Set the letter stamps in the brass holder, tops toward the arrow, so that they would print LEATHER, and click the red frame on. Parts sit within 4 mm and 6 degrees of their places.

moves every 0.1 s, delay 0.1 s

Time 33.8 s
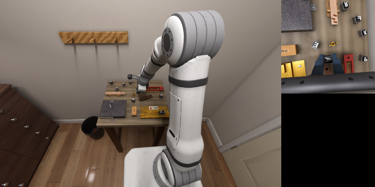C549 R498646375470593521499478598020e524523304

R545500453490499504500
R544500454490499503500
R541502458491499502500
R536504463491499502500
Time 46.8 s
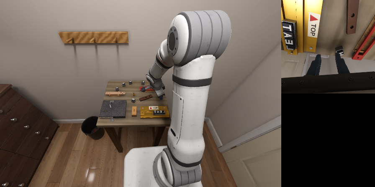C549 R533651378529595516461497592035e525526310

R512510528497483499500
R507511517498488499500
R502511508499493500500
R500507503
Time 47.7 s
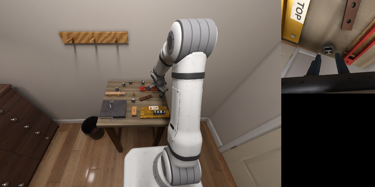C549 R537656387526595518444500583035e527531319

R499513502
R500511500
R500509499
R500505500
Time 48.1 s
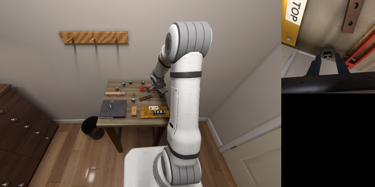C549 R537662388526595518444500583035e527533323

R500502500
hold
hold
R500500500500500500465
hold
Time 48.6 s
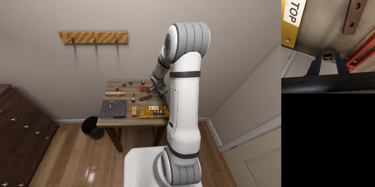C549 R537663388526595518444500583035e527533323

hold
hold
hold
hold
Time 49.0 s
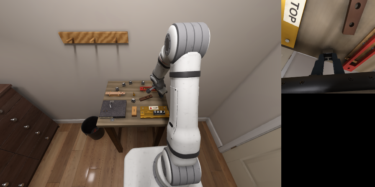C549 R537663388526595518444500583020e527533323

R500494500
R500484500
R497473495502503500500
R492465487504507501500
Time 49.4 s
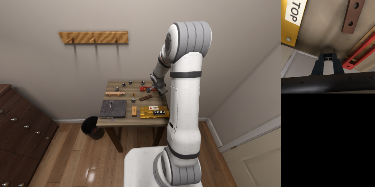C549 R536657387526595518445499583020e527530318

R485466474506510503500
R477475461508513505500
R472486452507514504500
R471495450504515503500
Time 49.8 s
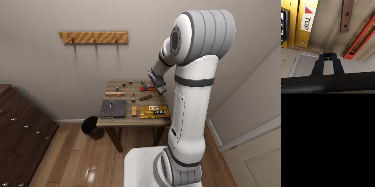C549 R529646375525594523459489590020e525521300

R474501453500516502500
R478504456495517500500
R481507462491517499500
R485511470490516498500
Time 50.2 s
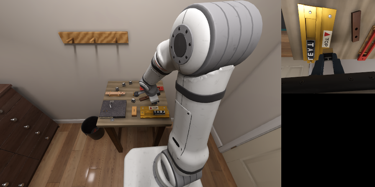C549 R519647355528595515481490598020e521519293

R490513480492513498500
R495513489495509499500
R498510496
hold
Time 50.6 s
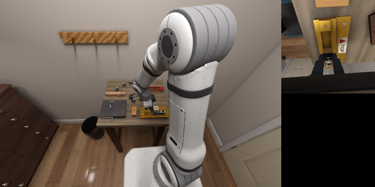C549 R515652347532595501498500600020e518521298

R500501500
hold
hold
R500505500
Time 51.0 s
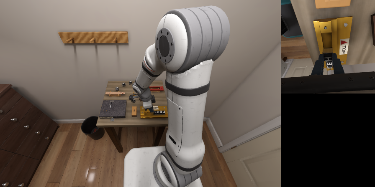C549 R515653347532595501498500600020e518522299

R500510500
R500513500
R500512500
R501510499
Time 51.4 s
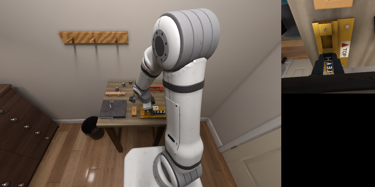C549 R515658347532595501498500600020e516524303

R502508500
R502506500
R502504500
R502502500
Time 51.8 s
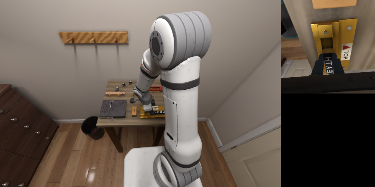C549 R516661347531595501498500600020e515525305

R501502500
hold
R501501500
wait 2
R501501500500500500515
hold
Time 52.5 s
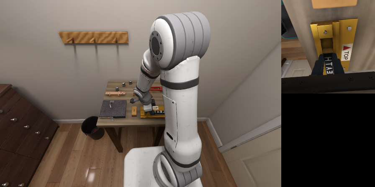C549 R516661347531595501498500600020e515525306

hold
hold
hold
hold
